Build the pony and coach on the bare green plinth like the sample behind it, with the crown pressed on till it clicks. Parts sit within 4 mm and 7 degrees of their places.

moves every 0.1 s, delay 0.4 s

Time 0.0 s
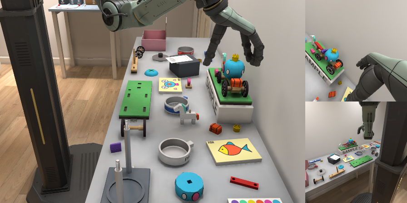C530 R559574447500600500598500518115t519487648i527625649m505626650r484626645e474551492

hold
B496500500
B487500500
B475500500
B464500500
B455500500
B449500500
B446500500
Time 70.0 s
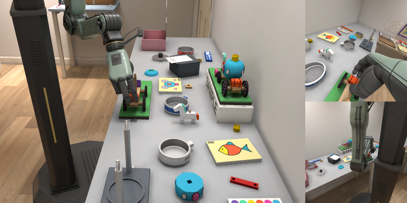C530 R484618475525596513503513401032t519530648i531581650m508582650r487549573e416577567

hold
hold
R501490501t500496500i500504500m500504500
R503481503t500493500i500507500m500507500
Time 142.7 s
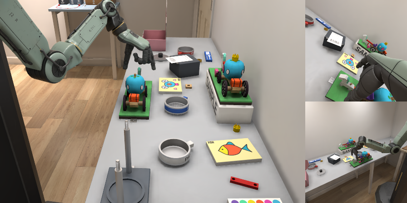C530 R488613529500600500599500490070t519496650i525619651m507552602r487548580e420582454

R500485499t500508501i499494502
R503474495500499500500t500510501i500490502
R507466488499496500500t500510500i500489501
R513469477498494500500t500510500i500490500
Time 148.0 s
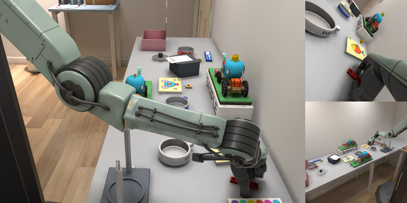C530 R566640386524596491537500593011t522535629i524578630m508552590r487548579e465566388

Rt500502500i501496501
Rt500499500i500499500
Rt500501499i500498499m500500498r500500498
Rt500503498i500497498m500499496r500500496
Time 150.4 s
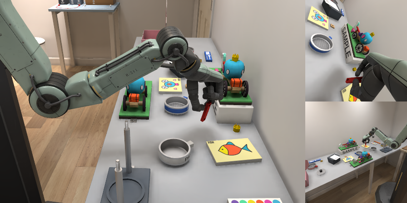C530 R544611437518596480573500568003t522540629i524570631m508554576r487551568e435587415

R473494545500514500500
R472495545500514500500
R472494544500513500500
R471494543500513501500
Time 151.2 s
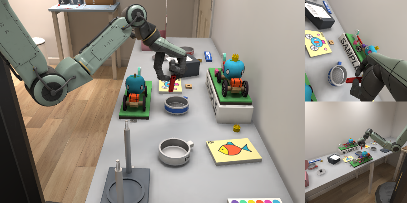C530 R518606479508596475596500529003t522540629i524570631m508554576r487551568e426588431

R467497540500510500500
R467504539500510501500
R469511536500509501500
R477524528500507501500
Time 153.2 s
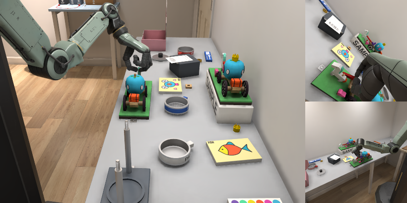C530 R487616518498597474600500492000t522545628i525566630m508552581r487549572e421581457

R500500500501500499500m500500497r500500497
Rt501505498i501495498m500499496r500500496
Rt500502500i500498500m500500496r500500496
Rm500500496r500500497
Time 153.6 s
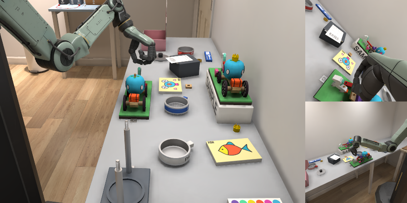C530 R492611526498598479600501493000t522547629i525564631m508552590r487549580e425576462

Rt500501500i500500501r500500498
Rt501496505i498510510m499500504
Rt499476518i499531519m498504533r500500501
Rt499453520i502547518m498541561r500500503
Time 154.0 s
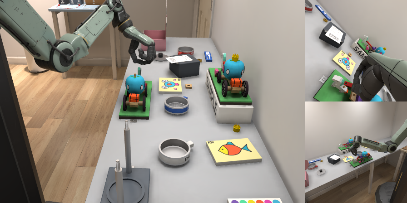C530 R492611526499598480600500493000t522547628i525562631m508552585r487549575e424577462

Rt495450511i506545506m500567555r500500505
Rt500466501i503528498m502559528r500500505
Rt499484498i504513497m501531505
Rt500494499m501515500
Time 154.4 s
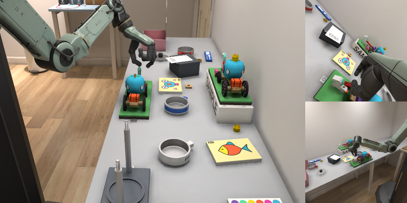C530 R492611526499598480600500493005t522540637i523576644m507550595r487549574e424577462

hold
hold
R501501498499500502500t500502501i500495501m500496500
R503503496498500504500t500506501i500491501m500491500
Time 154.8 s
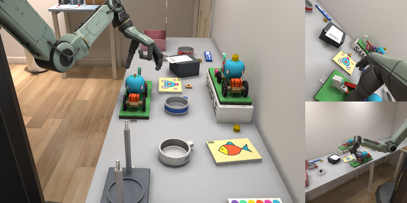C530 R492611526498598480600500493111t520489648i528621650m508617650r487549580e424577462

R504504495498500505500t500510501i500490500m500489500
R504505496498500505500t500511501i500490500m500489500
R504504496498500505500i500491500m500489500
R503504495498500506500t500505499i500490500m500489500
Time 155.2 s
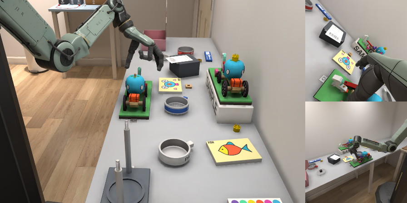C530 R492611526496598479600502493115t519488648i530621650m508622650r487549580e425576462

R503505494498501506500t500504498i500490500m500490500
R504505495498501505500t500507499i500489500m500490500
R504505495498500505500t500509500i500489500m500489500
R504504495498500505500t500510500i500489500m500489500
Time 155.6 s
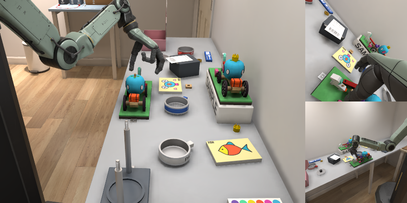C530 R494613524489596476599510492088t520501650i530608650m508607650r487549580e428575463

R503505495498500505500t500511500i500490500m500489500
R504505495498500505500t500511500i500490500m500490500
R504504495498500505500t500511500i500489500m500489500
R503503496499500504500t500511500i500494500m500495500
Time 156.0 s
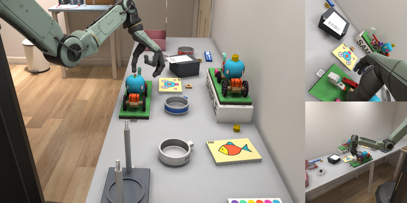C530 R495615521482595473598517491069t520508649i530595650m508596650r487549580e431573464

R501502497499500503500t500511500i500495500m500495500
Rt500511500
R500500500t500507498i500494498m500494498r500500499
Rt500500499i500499500m500499500r500499500
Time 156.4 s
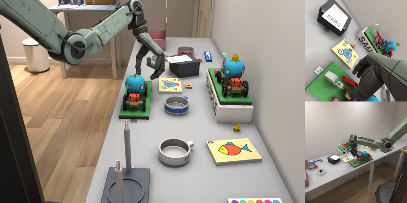C530 R496617519474592470597524491041t520522649i530582650m508582650r487549580e434571465

Rt500501500r500499500
Rt501508499i500498500m500497499r500500499
Rt500499501i500501500m500501500r500501500
Rt500499501i500501500
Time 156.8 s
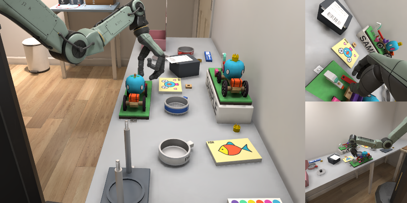C530 R497618518472591469596527490022t520535648i530576650m508576650r487549580e435570465

hold
hold
hold
R501505500500500499500
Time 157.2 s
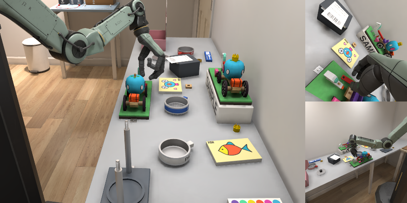C530 R497618518472591469596527490020t520537648i530576650m508575649r487549579e435570465

R501510499
R500512499
R500511499
R499510499
R499509498
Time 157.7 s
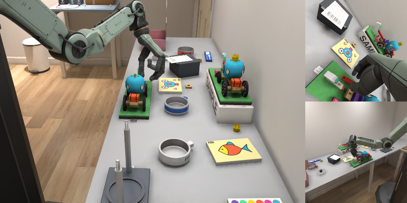C530 R497619518472591469596526490022t520535649i530576650m508577650r487549580e435570465

R498508498
R498507498
R499506499
R500505499
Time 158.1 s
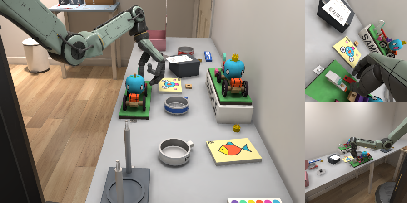C530 R497624518472591469596526490022t520535649i530576650m508577650r487549580e435571464

R500504499
R500503499
R501502499t499500500
R502501498
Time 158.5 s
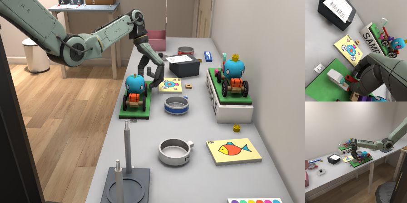C530 R496627517472591469596526490022t520535649i530576650m508577650r487549580e434572463

hold
hold
hold
R500499501496498496500
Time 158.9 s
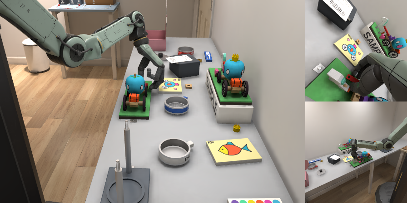C530 R496629517472591469596526490022t520535649i530576650m508577650r487549580e434572463

R500500502492497492500
R500500503492497492500
R500500502494497494500
R500500501496498497500
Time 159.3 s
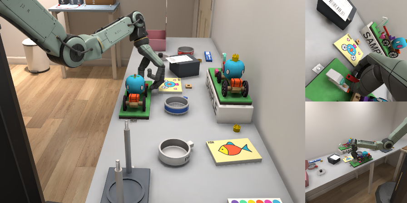C530 R497629517473591468596525490022t519535649i530576650m508577650r487549580e434572463

hold
hold
hold
Rt500505500i500497500m500497500
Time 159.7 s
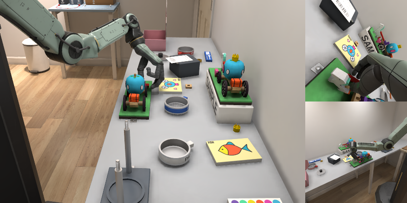C530 R497629517484589458599514493022t519535649i530576650m508577650r487549580e432571466

Rt500506500i500495500m500495500
Rt500506500i500495500m500495500
Rt500506500i500495500m500495500
Rt500503499i500499499m500499499
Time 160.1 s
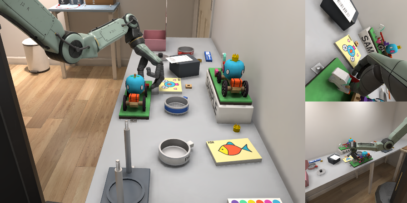C530 R497628517484589457599514493022t519535649i530576650m508577650r487549580e432571467

Rt501507498i500498499m500498499r500500498
Rt501510496i499496498m500497497r500500496
Rt501509497m500496498
R500497500t501509497i499494498m500495498r500500497
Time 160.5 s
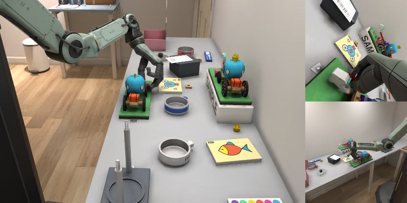C530 R498628517484589457599514493013t519540650i531572651m508572650r487549580e432571467

R501493500r500500497
R501487501501500500500r500500497
R501482501503500499500t501509498r500500497
R500480501505501499500i499495499r500501497
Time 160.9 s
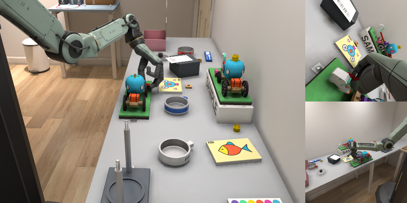C530 R497628517484589457599514493012t519541648i530572650m508573649r487549576e432571466

R499480500506501499500
R497483500509501499500r500501497
R493489501512501499500
R490494501514501499500r500501498
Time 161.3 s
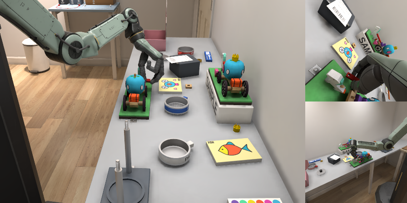C530 R498622518485590460599513493012t519541649i531572650m508572650r487549572e432571466

R488496500515502498500
R487498500516502498500
R487499501517502498500
R488499501516502498500
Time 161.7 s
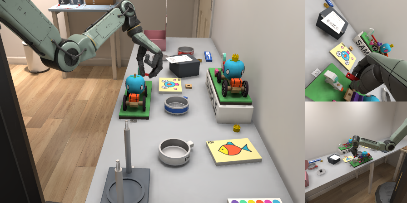C530 R496616519486595473599513494012t519541649i530572650m508572650r487550569e429575461

R490499500513501499500
R492499500510501499500
R495500501507501499500
R497501501504501500500
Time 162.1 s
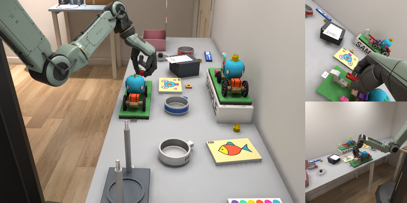C530 R491615520489599497599511494012t519541649i530572650m508572650r487551568e423583451

R499500500
hold
hold
R499503499
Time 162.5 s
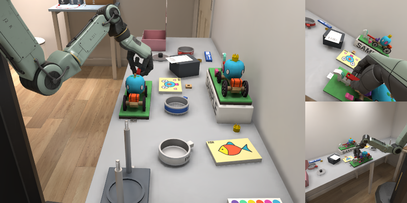C530 R487615521491599514599510494012t519541649i530572650m508572650r487551568e419587443

R499507498501499501500
R499508497
R499508497501500501500
R500507499
R500506500
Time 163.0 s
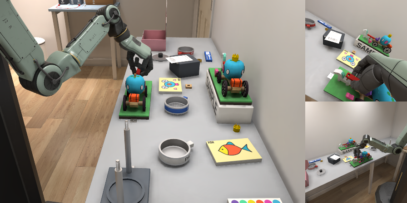C530 R487615521491598515599510494012t519541649i530572650m508572650r487551568e418587443

R500506500
R500506500
R500506500
R500505500
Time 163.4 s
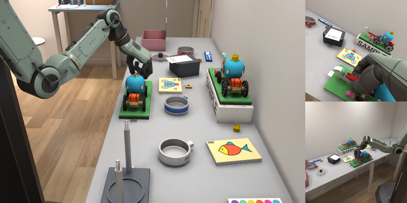C530 R487619520489598516599512494012t519541649i530572650m508572650r487551568e418588441

R499503500
hold
hold
hold
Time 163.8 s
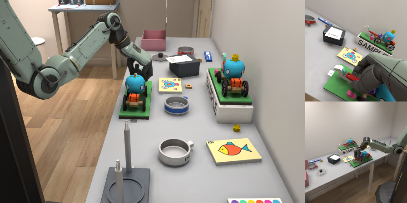C530 R487622520489598516599512494012t519541649i530572650m508572650r487551568e417588440

Rt501504499i500497499m500498499
Rt500499500i500499500m500499500
Ri500501500m500501500
hold
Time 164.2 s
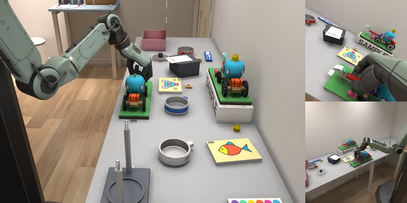C530 R487622520489598516599512494012t519541649i530572650m508572650r487551568e417588440

Rt500500499i500502500m500501500
Rt500499500m500501500
Rt500495500i500505500m500505500r500500501
Rt500491500i500507500m500508500r500498505
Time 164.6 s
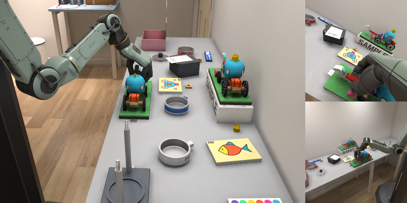C530 R487622520489598516599512494015t519540649i531573650m509574650r487551568e417588440

Rr500499506
Rm500503500r500499507
Rr500499506
Rr500499505
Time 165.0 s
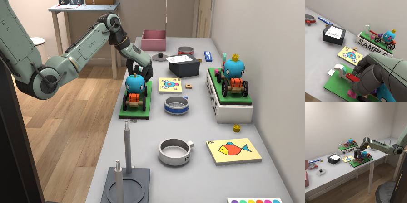C530 R487622520489598516599512494021t519537649i531577650m509577650r487551569e417588440

hold
R500499500
R500493500
R500483500
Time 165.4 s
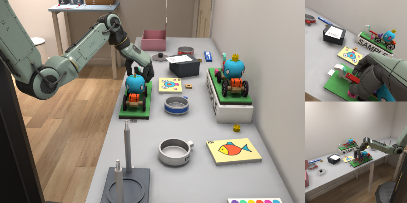C530 R487622520489598516599512494032t519531648i531581650m509582650r487549578e417588440

R502471498
R506458494499501500500
R513457486499502500500
R522467474498502499500
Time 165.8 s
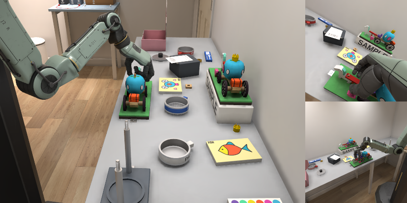C530 R487620520489598516599512494032t519531648i531581650m509582650r487548579e417588440

R529479464498503499500
R532490459498504499500
R533498457498504499500
R534501457497504499500
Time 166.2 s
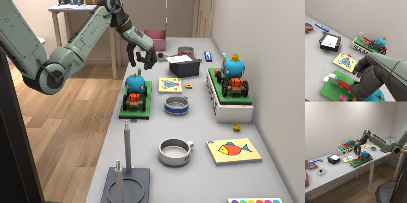C530 R489605517490598516599511493032t519531648i531581650m509582650r487548580e421586444

R536502459497505498500
R538503461497505498500
R539503462497505498500
R540502463497505498500
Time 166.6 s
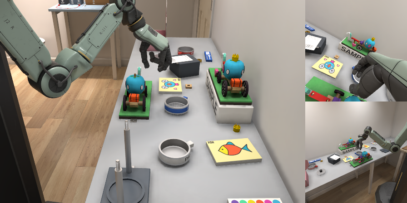C530 R505600497492599513599510487032t519531648i531581650m509582650r487548580e426586439

R542502465497505498500
R543502467497505498500
R545503469497504498500
R546503471497504498500
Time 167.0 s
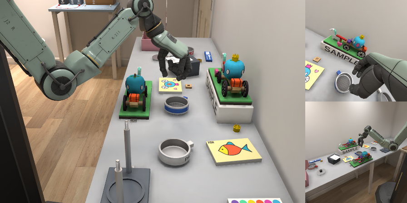C530 R522601480495599510598507479032t519531648i531581650m509582650r487548580e432586435

R547503473497505498500
R548504474497505498500
R548507476498504498500
R547513477498504498500
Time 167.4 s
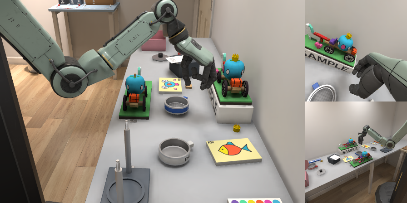C530 R542602465497600506596505473032t519531648i531581650m509582650r487548580e442582433

R540523480498503498500
R528535485498503498500
R516539491
R507533497
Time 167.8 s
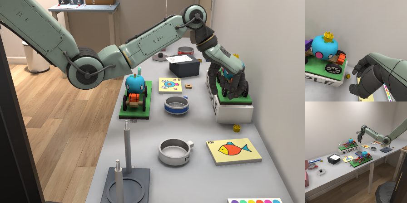C530 R560605455498600503594503467032t519531648i531581650m509582650r487548580e455575431

R501521500
R499509501
hold
hold
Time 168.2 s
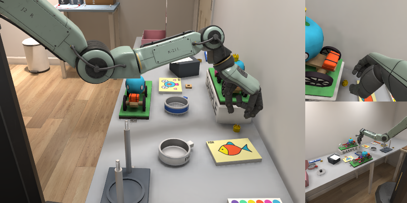C530 R573618447499600500593502463032t519531648i531581650m509582650r487548580e462569430

hold
R500500501
hold
R500500501
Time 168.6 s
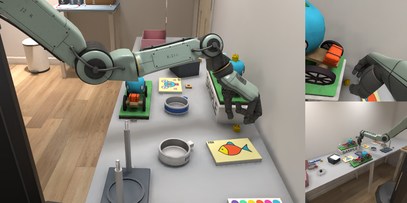C530 R574624447500600500593500463032t519531648i531581650m509582650r487548580e462570430

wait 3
R500505502500503500500
R501512503500505500500
R501519503499505500500
R501522502500504500500
R501518501500503500500
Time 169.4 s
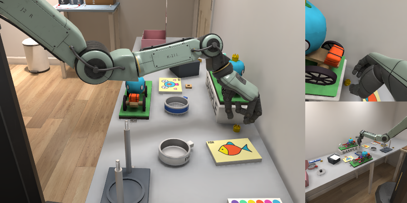C530 R574624447500600500593500463032t519531648i531581650m509582650r487548580e462570430

R500512500
R499506500
hold
hold
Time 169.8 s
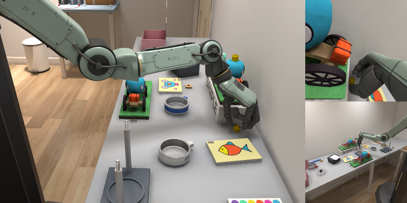C530 R574631449499600500590501457032t519531648i531581650m509582650r487548580e463568432

hold
hold
R500500499
hold
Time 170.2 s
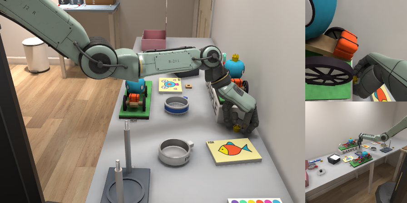C530 R574635449500600500589500455032t519531648i531581650m509582650r487548580e464567432

R500500499
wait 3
Rt500503500i500495500m500496500
Rt500505500i500494500m500495500
Ri500494500m500495500
Rt500504500i500493500m500495500
Rt500503500i500494500m500495500
Rt500501500m500495500
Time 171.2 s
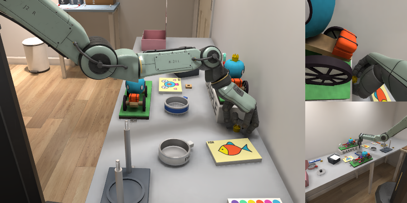C530 R574635448500600500589500455032t519531648i531581650m509582650r487548580e464567432

Rt500499500i500499499m500494500
Rm500494500
Rm500494500
Rt501505499i499497499m499499499
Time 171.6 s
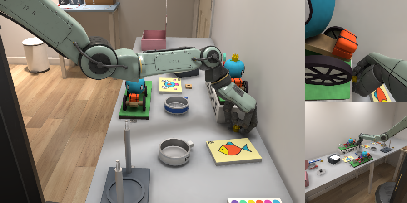C530 R574635449500600500589500455020t519535649i531573651m509575650r487548580e464567432

Rt501509498i499495499m499500498r500500497
Rt501510498i499495499m500500498r500500496
R500494500t501507499m500499499
R500486500t501503500r500500497
